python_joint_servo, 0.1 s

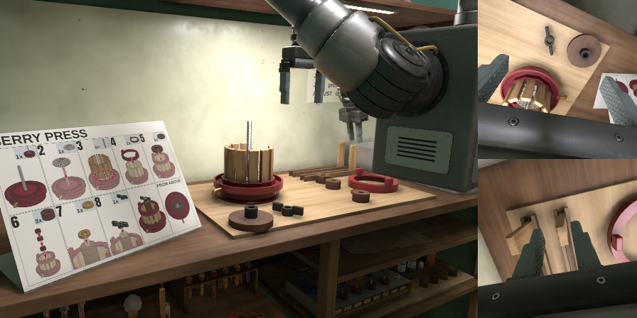R joints 115 30 -136 73 -76 20 46, 599 -443 958, -4 -24 -97, -98 18 0, 32. L joints 133 24 -91 128 -76 40 -160, 363 134 1132, 0 0 -100, 0 100 0, 110. Torso joints 693. Base. Camera -278 831 1169, 77 -60 -20, -61 -79 2
right.servo_j([2.000, 0.530, -2.370, 1.269, -1.323, 0.352, 0.800])
right.gripper.move(0.032)
left.servo_j([2.319, 0.412, -1.591, 2.240, -1.324, 0.705, -2.799])
left.gripper.move(0.110)
torso.move(0.693)
base.move(0.000, 0.000, 0.000)

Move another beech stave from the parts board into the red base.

right.servo_j([1.996, 0.530, -2.366, 1.276, -1.320, 0.346, 0.808])
